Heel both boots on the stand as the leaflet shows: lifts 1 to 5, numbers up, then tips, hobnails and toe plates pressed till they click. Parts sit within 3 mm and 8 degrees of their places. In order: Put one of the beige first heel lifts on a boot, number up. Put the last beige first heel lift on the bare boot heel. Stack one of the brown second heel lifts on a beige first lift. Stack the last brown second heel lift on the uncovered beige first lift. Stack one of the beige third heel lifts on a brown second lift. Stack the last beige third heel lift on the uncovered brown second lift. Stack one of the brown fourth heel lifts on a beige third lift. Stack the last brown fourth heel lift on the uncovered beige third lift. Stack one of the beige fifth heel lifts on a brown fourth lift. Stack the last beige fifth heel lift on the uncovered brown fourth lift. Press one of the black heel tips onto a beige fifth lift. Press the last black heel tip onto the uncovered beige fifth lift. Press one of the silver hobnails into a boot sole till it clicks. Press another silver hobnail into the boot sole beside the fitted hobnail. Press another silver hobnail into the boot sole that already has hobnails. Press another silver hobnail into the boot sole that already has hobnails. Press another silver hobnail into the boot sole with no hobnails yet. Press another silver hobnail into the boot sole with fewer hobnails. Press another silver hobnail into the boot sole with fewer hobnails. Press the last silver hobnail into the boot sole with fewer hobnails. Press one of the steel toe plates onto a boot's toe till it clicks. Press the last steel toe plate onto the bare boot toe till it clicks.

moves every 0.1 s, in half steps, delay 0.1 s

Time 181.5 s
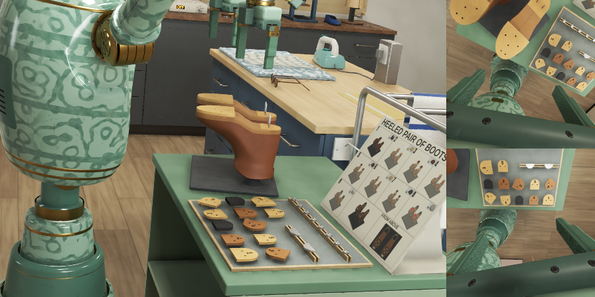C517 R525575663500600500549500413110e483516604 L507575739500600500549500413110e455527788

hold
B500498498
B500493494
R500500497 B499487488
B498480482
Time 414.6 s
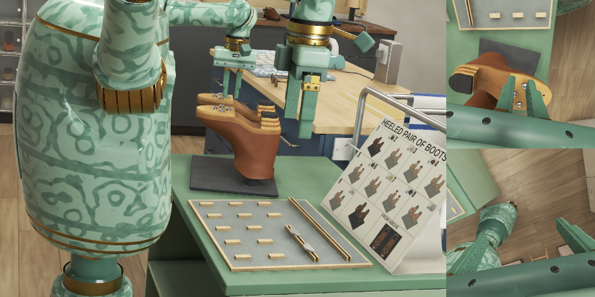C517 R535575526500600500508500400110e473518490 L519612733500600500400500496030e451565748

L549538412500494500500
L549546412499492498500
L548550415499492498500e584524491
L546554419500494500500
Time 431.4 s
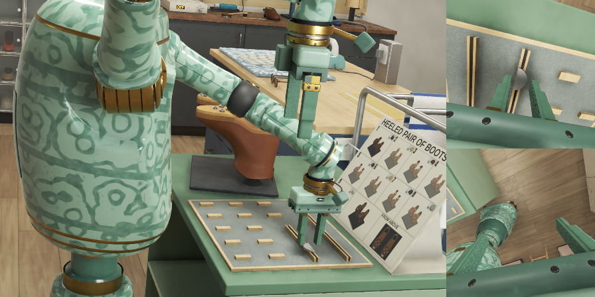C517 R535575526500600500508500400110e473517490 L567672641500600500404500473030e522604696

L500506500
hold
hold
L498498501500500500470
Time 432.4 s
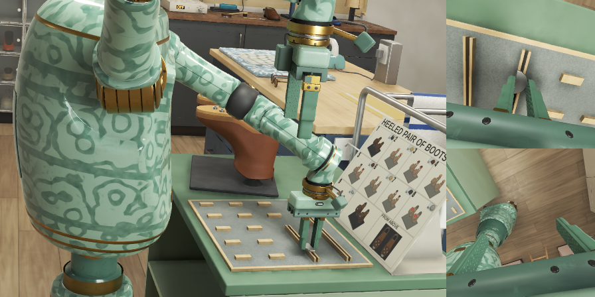C517 R535575526500600500508500400110e473517490 L567673641500600500404500473019e522604696

L494464509
L482452526
L471448547500502500500
L463444564500504500500
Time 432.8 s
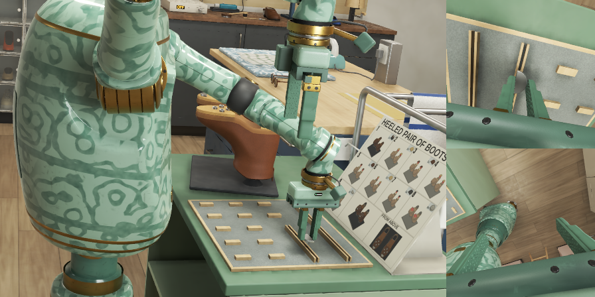C517 R536575526500600500508500400110e473517490 L564665645501600500404501473019e521599705

L456440571500506503500
L454440575500506503500
L453442576501504502500
L452444579501504502500
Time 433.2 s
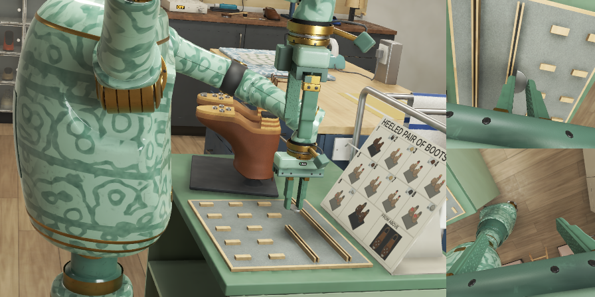C517 R535575526500600500508500400110e473517490 L555652661501600499403501477019e512590722

L452446579500506503500
L452446579500506503500
L452446579501506502500
L451448580501506502500
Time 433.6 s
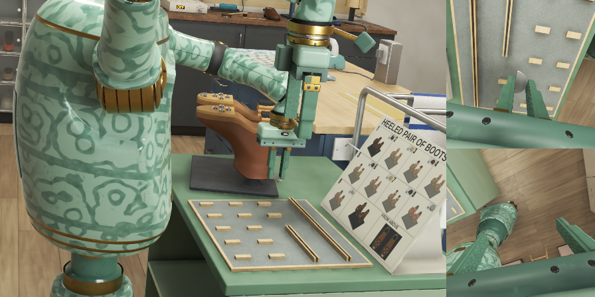C517 R535575526500600500508500400110e473517490 L544641678501600499402501481019e497582736

L451450580500504503500
L452450582500504503500
L450450583501506502500
L450452583500506500500
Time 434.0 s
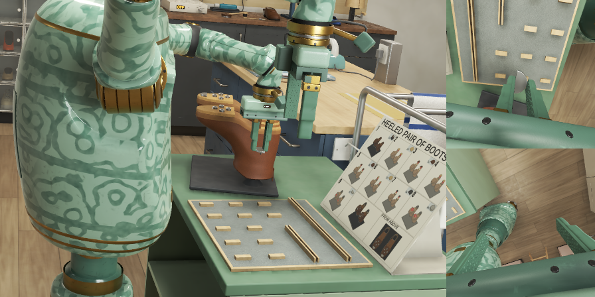C517 R535575527500600500508500400110e473517490 L534630695500600500401500485019e478573745

L450454583500504500500
L450456583501504502500
L449458584501506502500
L449460584498506501500
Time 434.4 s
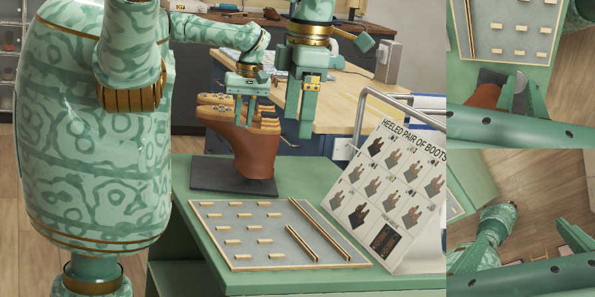C517 R535575526500600500508500400110e473517490 L523620713501600500401501489019e456567748

L448462587498504501500
L447466588501504502500
L447472588503506500500e428492485
L445482590500506500500e434500483
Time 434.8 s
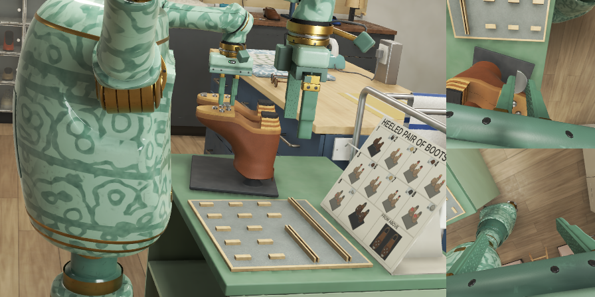C517 R535575526500600500508500400110e473518490 L511612732500600500400500493019e438563745

L447494588500504500500
L456516571501504502500
L469532551501506502500
L485534527
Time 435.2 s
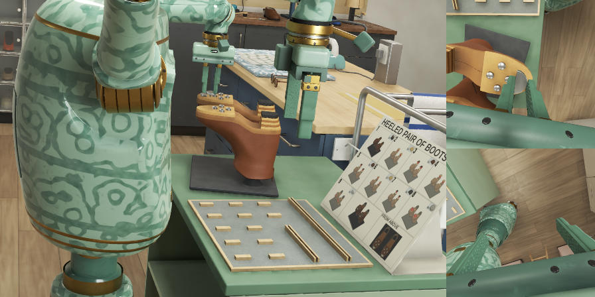C517 R535575527500600500508500400110e473517490 L501613749500600499400500497019e429563742

L493526510502504499500
L498514501
hold
L500500500
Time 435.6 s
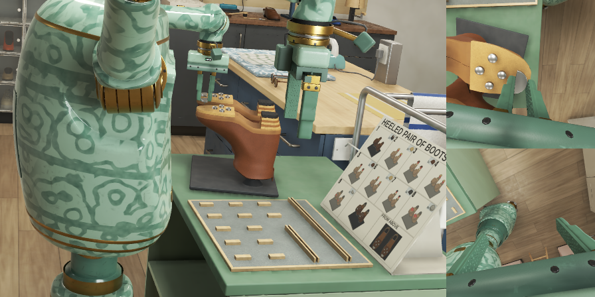C517 R535575526500600500508500400110e473517490 L499618751500600500400500499019e428564742

hold
hold
L499504498
L497510500
L498514501
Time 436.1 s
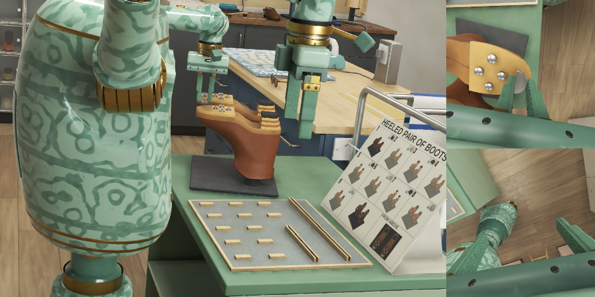C517 R535575526500600500508500400110e473517490 L499619751500600500400500499019e427564742

L500514500
L500512500
L500510500500500500510e497510500
L500504500500500500507
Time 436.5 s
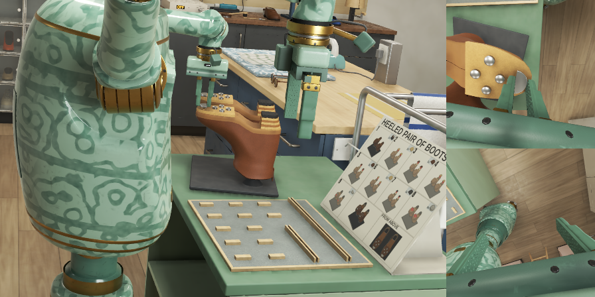C517 R535575526500600500508500400110e473518490 L499622752500600500400500499029e427565742

hold
L502490499
L505484496
L503488498
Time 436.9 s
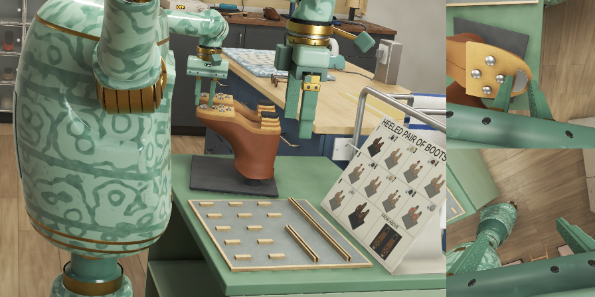C517 R535575526500600500508500400110e473518490 L500621751500600500400500499026e428565742

hold
hold
L500500500500500500474
hold
hold
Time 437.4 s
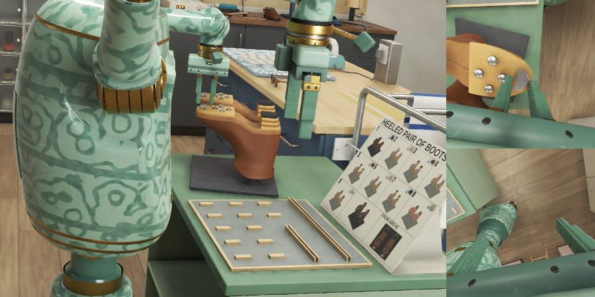C517 R535575527500600500508500400110e473518490 L500620751500600500400500499011e428565742

hold
hold
L500508500
L500516500
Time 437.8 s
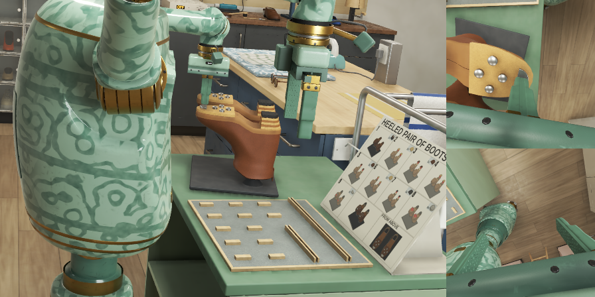C517 R535575526500600500508500400110e473518490 L500621751500600500400500499000e428565742

L500518500
L499520498
hold
hold
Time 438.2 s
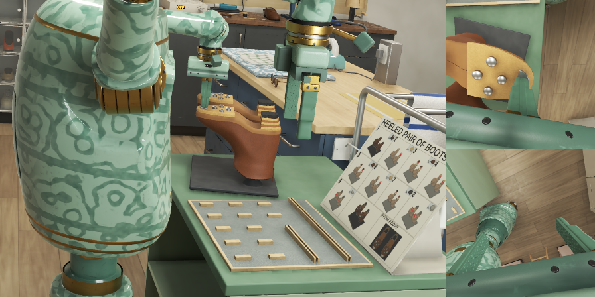C517 R535575526500600500508500400110e473518490 L500622751501600501400501499000e428565742

L499506498
L499496498
L499492498
hold
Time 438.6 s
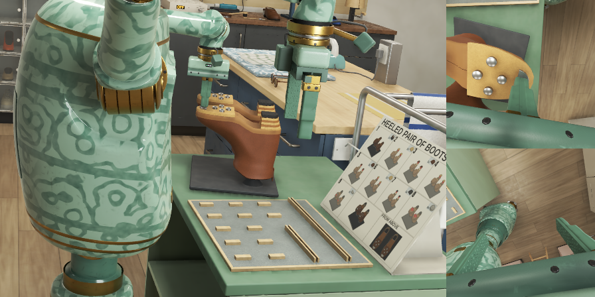C517 R535575527500600500508500400110e473518490 L500621751500600500400500499000e428565742

hold
hold
L500488500
L499474498
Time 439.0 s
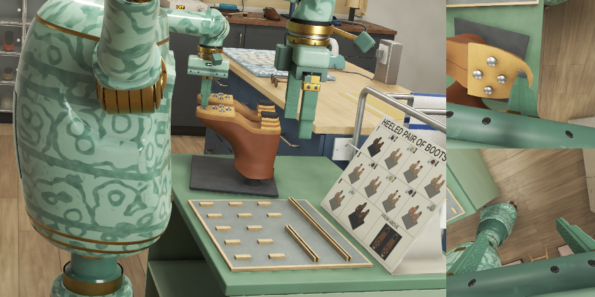C517 R535575527500600500508500400110e473518490 L500620751500600500400500499000e428565742

L498456494
L496442491500500500540e499490498
L490426480500500500540e495486496
L485416471500500500540e494478495
